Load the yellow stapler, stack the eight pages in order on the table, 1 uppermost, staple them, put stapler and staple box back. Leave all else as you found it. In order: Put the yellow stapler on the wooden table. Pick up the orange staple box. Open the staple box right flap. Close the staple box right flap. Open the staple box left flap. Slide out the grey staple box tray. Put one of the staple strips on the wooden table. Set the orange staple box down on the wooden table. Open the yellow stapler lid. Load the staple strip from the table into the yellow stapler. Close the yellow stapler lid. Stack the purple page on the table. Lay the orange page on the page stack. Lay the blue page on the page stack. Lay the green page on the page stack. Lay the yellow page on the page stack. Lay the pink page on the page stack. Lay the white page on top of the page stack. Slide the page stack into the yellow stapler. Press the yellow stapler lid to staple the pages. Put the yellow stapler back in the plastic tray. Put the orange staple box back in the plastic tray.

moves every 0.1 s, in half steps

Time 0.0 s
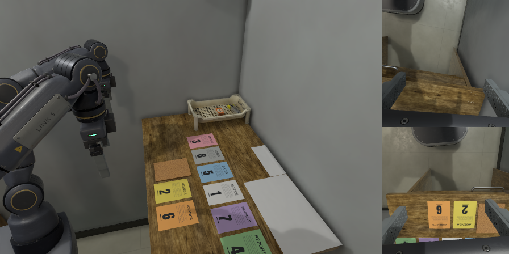C535 R443601360500600500472500596110e402574301 L412619464500600500472500596110e354577413

R499498496 L499498496
R499494496 L499494496
R499486496e500486500 L499484498e500486500
R498472499e499470498 L498470499e500470500
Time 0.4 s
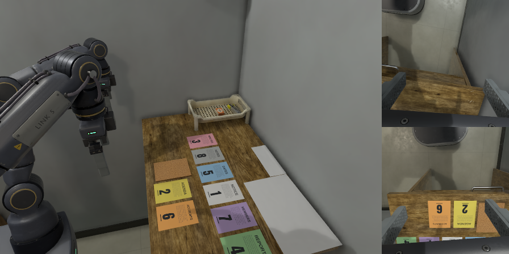C535 R443599360500600500472500596110e402574302 L412616464500600500472500596110e355576413

R498460499e500460500 L497458497e500460500
R499450496e501460504 L499448496e502458501
R499448496e502460506 L499448498e502460501
R499452498e501460504 L499452498e502458501
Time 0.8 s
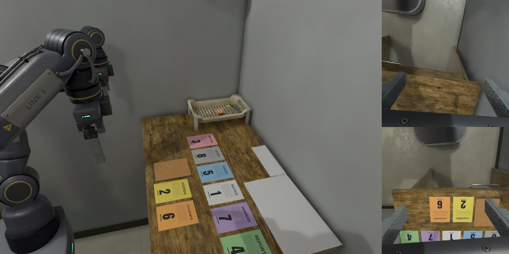C535 R443588360500600500472500596110e403565302 L412606464500600500472500596110e355567414

R498456499e501458502 L497454497e502458499
R497458497e500458500 L499456496e500458500
R497458497e500458500 L499456496e500458500
R499460496e502460499 L498460499e500460500
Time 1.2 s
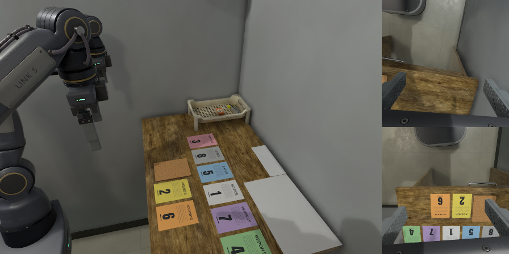C535 R443579360500600500472500596110e403556302 L412597464500600500472500596110e355558414

R499456498e500460500 L498458499e500460500
R499458496e500458500 L497458497e500458500
R497456497e500458500 L499456496e500458500
R497456497e500456500 L499456496e500458500
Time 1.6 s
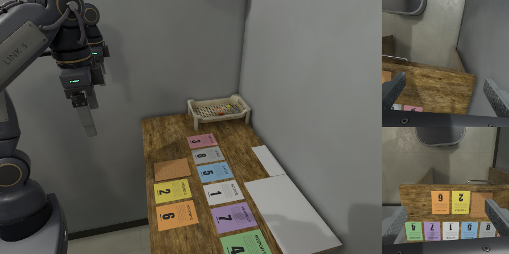C535 R443570360500600500472500596110e403546302 L412588464500600500472500596110e355549413

R499466496e499458496 L499464498e500458500
R499478498e498464494 L499476496e498464499
L499490496
R497496497
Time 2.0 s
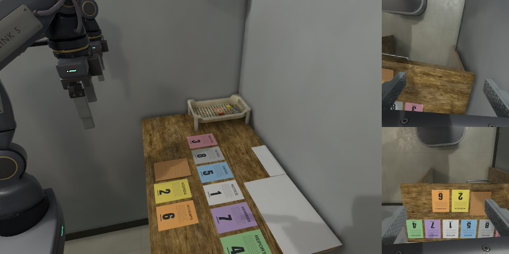C535 R443566360500600500472500596110e402539301 L412584464500600500472500596110e354542413

hold
hold
hold
B501501499
B506505495
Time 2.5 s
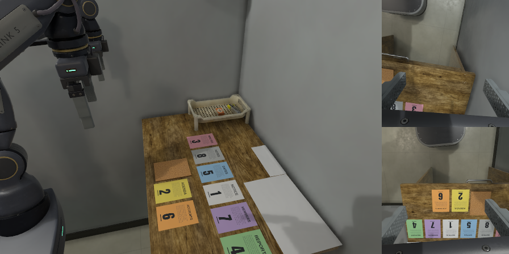C535 R443566360500600500472500596110e402539302 L412584464500600500472500596110e355542414

B516512487
B528520479
B537527472
B543532467
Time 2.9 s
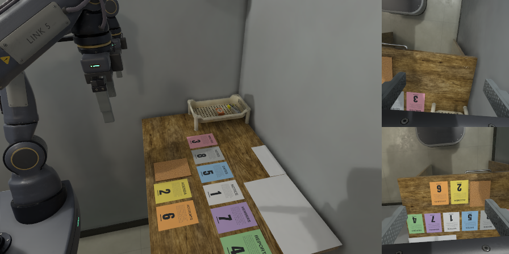C535 R452566365500600500477500597110e409539309 L428584471500600500477500597110e368542424

B548535463
B551536460
B548534462
B546533464
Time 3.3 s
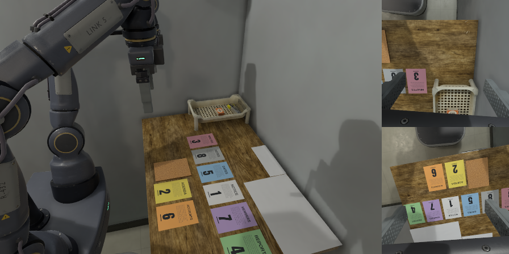C535 R476566375500600500490500600110e423539323 L465584483500600500490500600110e395542442

B539528470
B531523475
B522516483
B511508492
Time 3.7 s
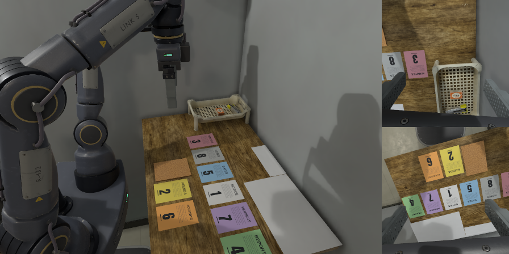C535 R488566379500600500497500600110e433539331 L484584487500600500497500600110e414542452

hold
hold
hold
hold
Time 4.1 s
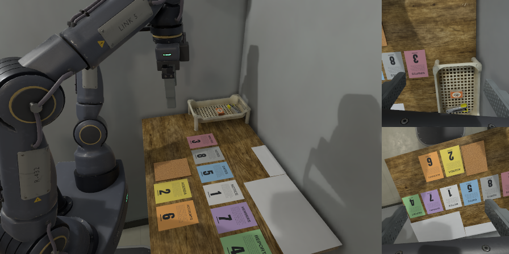C535 R487566379500600500497500600110e433539332 L483584487500600500497500600110e415542452

hold
hold
L495496497
hold
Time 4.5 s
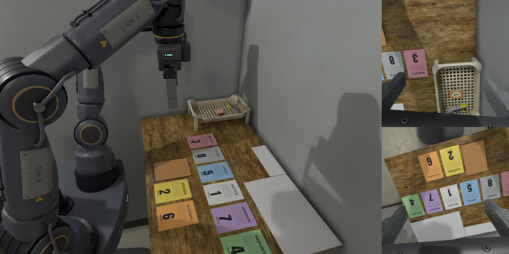C535 R488566379500600500497500600110e434539332 L484584487500600500497500600110e415542453

hold
hold
L501500498
L512508497499502496500
L529518498498504492500
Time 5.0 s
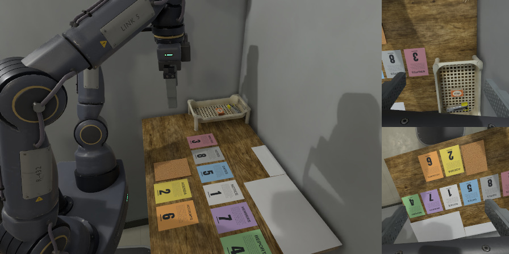C535 R488566379500600500497500600110e434539332 L486585487502600499498501600110e416542453

L548532500498506486500
L565544501497506480500
L579554499496506476500
L589562501497506472500
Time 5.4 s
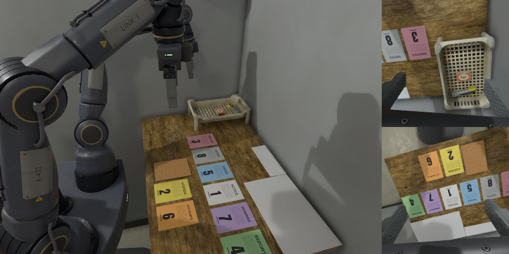C535 R488566379500600500497500600110e434539332 L501596488516599496503504600110e421544455

L598568500496504470500e539512508
L602572503495500466500e546516508
L603574505497496466500e544518511
L597574513499492465500e543520513
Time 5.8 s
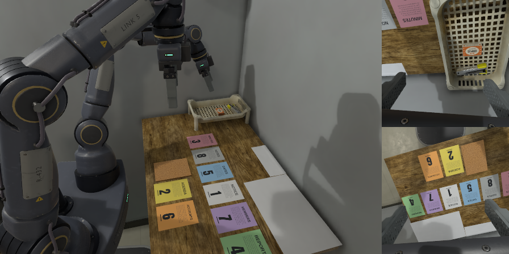C535 R488566379500600500497500600110e434539332 L524612489539592494503506600110e430547457

L590574519501488465500e543522513
L578572527503484466500e541524512
L563568533506480469500e538524510
L550562538508478475500e536524511
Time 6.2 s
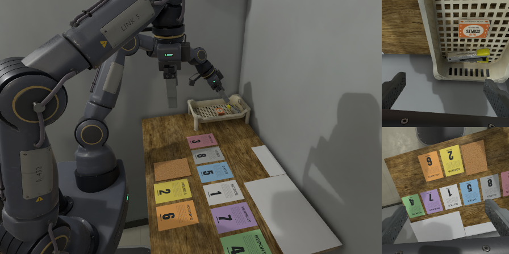C535 R488566379500600500497500600110e434539332 L540628496559581502492503600110e439552460

L535554538507478479500e534522510
L523548537508480483500e529520507
L513540532509484487500e522518506
L505530528508486490500e518514505
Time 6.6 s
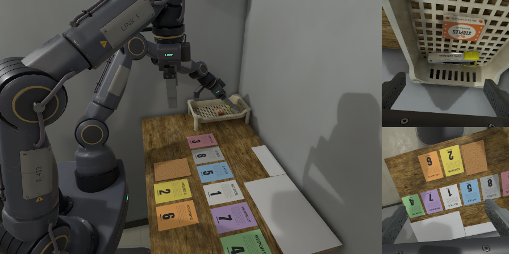C535 R488566379500600500497500600110e434539332 L545638504566573515479500598110e445557462

L501520518505490495500
L500506508503494497500
L498500501
hold
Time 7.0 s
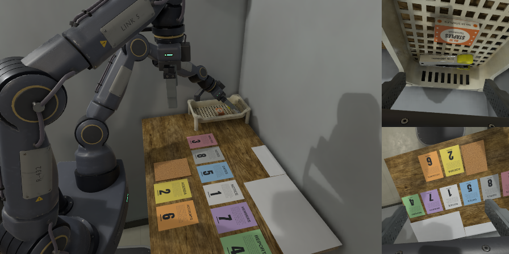C535 R488566379500600500497500600110e434539332 L545640506567572519475498597110e447558462

hold
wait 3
L496496495
L496494495
hold
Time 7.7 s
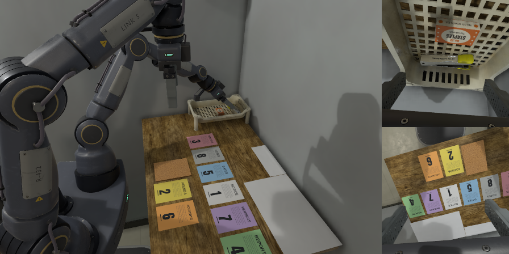C535 R488566379500600500497500600110e434539332 L545640506567572519475498597110e447557462

hold
hold
L511514501
L522532506498500501500
L525536508
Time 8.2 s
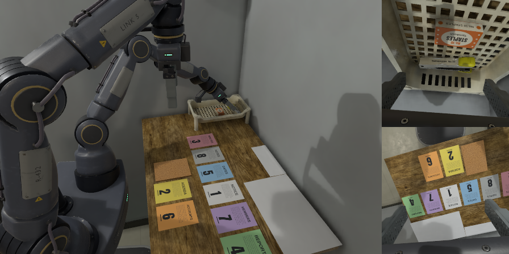C535 R488566379500600500497500600110e434539332 L547644506567572518475499597110e450560463

L522530506
L520524505
L519522503
L519522503
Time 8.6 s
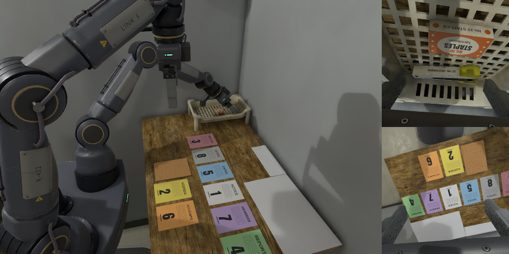C535 R488566379500600500497500600110e434539332 L552650508567572518475499597110e455566465

L517522502
L509510502
L500500500
L498498499
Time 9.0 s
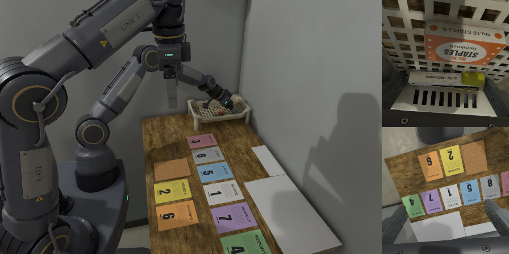C535 R488566379500600500497500600110e434539332 L555653509567572518475499597110e457569466

hold
L499498498500498500497
hold
hold
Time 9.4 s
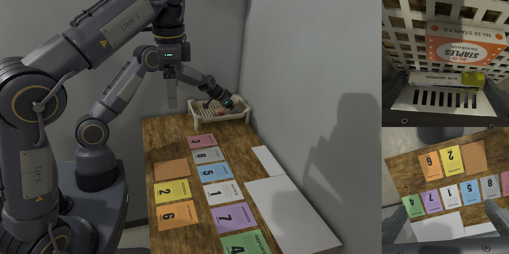C535 R488566379500600500497500600110e434539332 L555653509567572518474499597110e458569466

hold
hold
L497498497502500499497
hold
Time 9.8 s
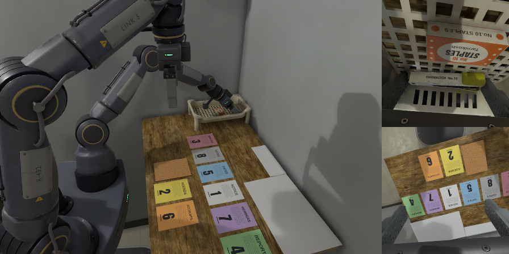C535 R488566379500600500497500600110e434539332 L555653509567572519474499597104e458569466

L498498499500500500497
hold
L498498499500500500497
hold
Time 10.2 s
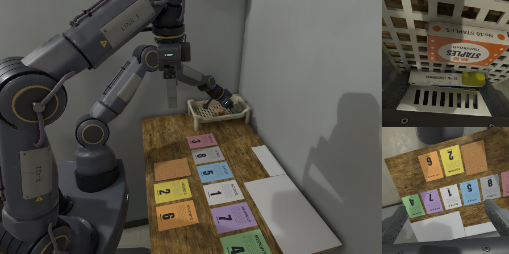C535 R488566379500600500497500600110e434539332 L555653509567572518474499597098e457569466

L498498499501500502497
hold
hold
L499498498502500499496
L499498498502500499508
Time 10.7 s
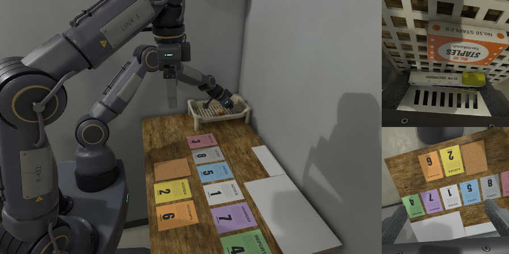C535 R488566379500600500497500600110e434539332 L555653509566572519474499597098e458569465

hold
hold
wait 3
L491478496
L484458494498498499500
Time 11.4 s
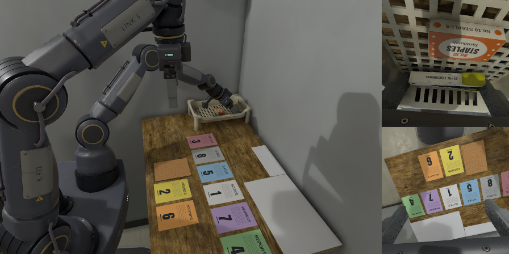C535 R488566379500600500497500600110e434539332 L555652509566572519474499597098e457568465

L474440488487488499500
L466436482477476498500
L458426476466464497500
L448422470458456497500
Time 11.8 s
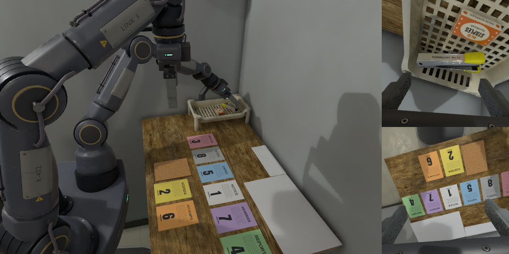C535 R488566379500600500497500600110e434539332 L547636505564575517455519587096e451558458

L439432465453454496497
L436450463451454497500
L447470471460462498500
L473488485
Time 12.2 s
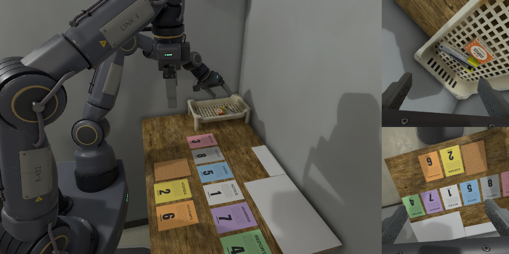C535 R487566379500600500497500600110e434539332 L536627498562578513434542562093e441548451

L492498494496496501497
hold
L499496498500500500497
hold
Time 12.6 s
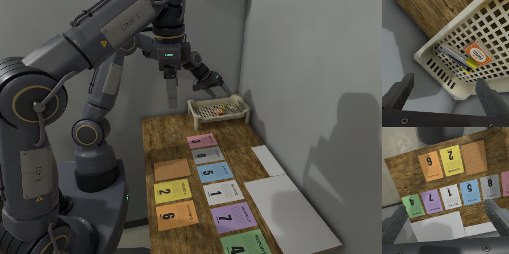C535 R488566379500600500497500600110e434539332 L535627498561578513433543560087e440548450

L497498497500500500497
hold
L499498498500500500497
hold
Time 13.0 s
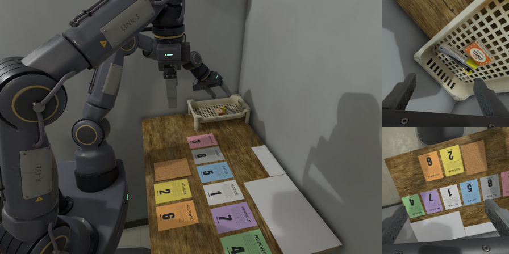C535 R488566379500600500497500600110e434539332 L535627498561578513432543560081e440548450

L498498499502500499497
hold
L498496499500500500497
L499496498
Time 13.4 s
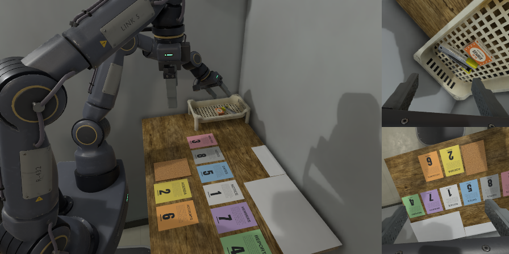C535 R488566379500600500497500600110e434539332 L535627498561578513432543560075e440548450

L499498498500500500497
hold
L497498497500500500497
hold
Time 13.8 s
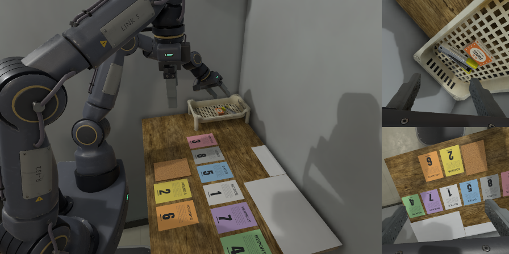C535 R488566379500600500497500600110e434539332 L535627498561578513432543560069e440548450

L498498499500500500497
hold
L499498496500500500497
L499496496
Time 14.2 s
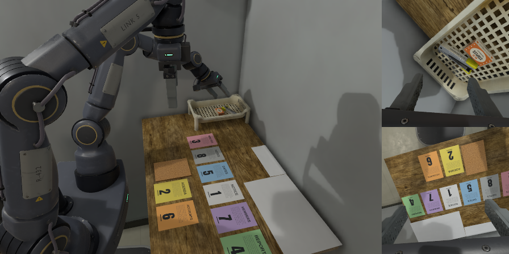C535 R488566379500600500497500600110e434539332 L535627498561578513432543560063e441548450

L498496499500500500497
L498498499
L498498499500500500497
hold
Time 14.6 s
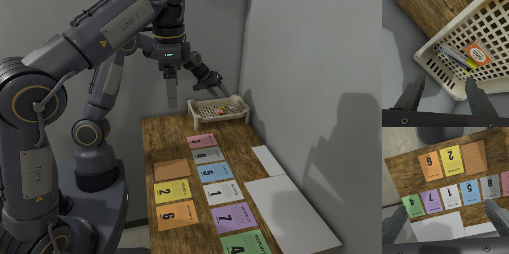C535 R488566379500600500497500600110e434539332 L535627498561578513432543560057e441548450

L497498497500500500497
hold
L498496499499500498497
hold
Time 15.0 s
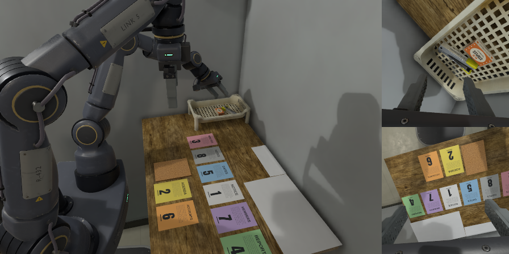C535 R488566379500600500497500600110e434539332 L535627498561578512432543560051e440548451

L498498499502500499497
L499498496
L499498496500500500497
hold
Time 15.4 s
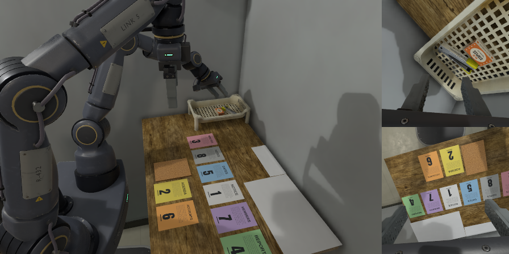C535 R488566379500600500497500600110e434539332 L535627498561578513432543560045e440548450

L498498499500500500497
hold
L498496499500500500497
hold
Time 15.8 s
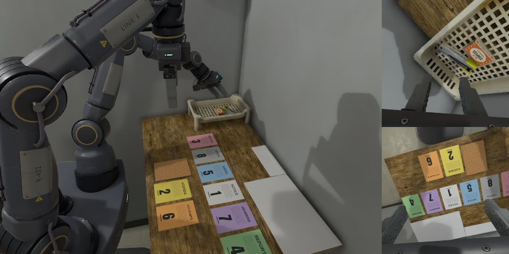C535 R488566379500600500497500600110e434539332 L535627498561578512432543560039e440548450

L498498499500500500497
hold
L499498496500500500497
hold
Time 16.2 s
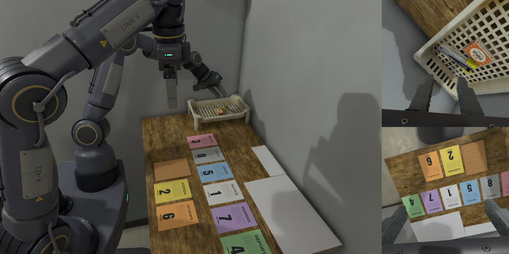C535 R488566379500600500497500600110e434539332 L535627498561578512432543560033e440548450

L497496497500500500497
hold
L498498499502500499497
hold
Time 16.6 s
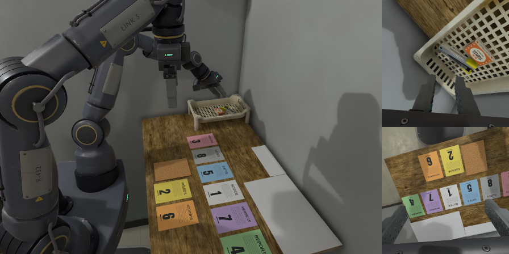C535 R488566379500600500497500600110e434539332 L535627498561578513432543560027e440548450

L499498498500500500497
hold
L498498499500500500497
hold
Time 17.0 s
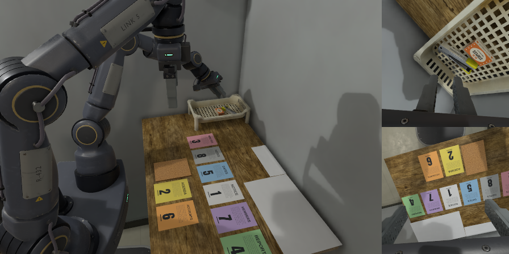C535 R488566379500600500497500600110e434539332 L535627498561578513432543560021e441548450

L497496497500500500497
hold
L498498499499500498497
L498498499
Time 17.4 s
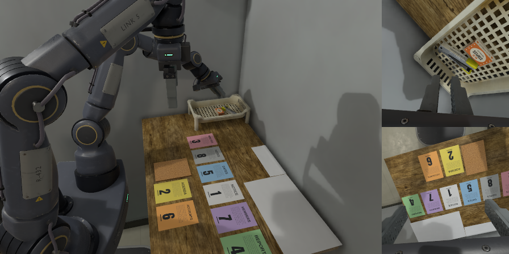C535 R488566379500600500497500600110e434539332 L535627498561578512433543560015e440548451

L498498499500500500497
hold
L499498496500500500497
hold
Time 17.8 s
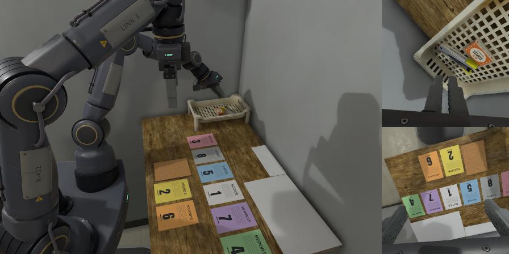C535 R488566379500600500497500600110e434539332 L535627498561578512432543560008e440548451

L497498497500500500497
L498496499
L499498498502500499540
L504506501504506507540
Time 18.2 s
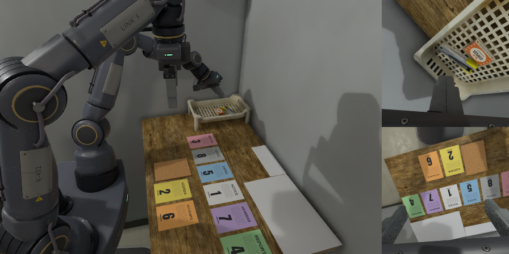C535 R488566379500600500497500600110e434539332 L535628498561579513432542560000e440548450

L509514504505514517540
L517524510507522525540
L522530513510526530540
L522534513511530534540
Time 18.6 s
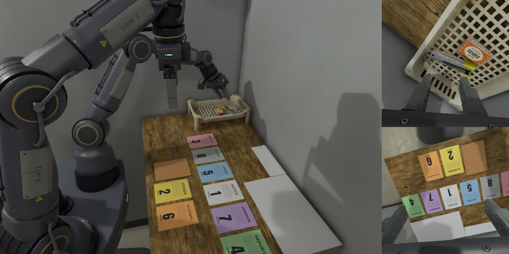C535 R488566379500600500497500600110e434539332 L540633501545589508437525574046e451555451

L522532513512530536540
L523530515511528534540
L523530515511528534538
L518524512509524526500
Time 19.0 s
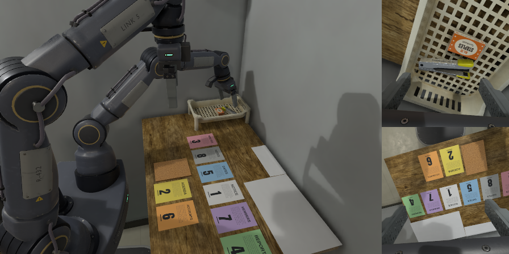C535 R488566379500600500497500600110e434539332 L544640504525597508449506586097e467570454

L513516509505518519500
L505506505503508510500
hold
L499496496502500499500
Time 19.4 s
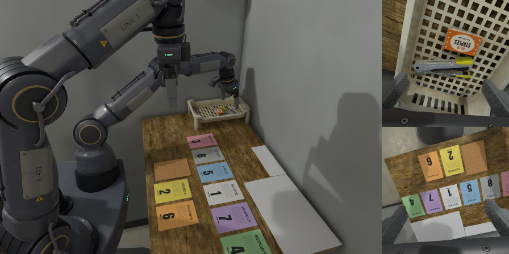C535 R488566379500600500497500600110e433539332 L546643505516598509456499590106e472579456

hold
L499498498500500500500
L502510501499500504500
L508524500496500509500
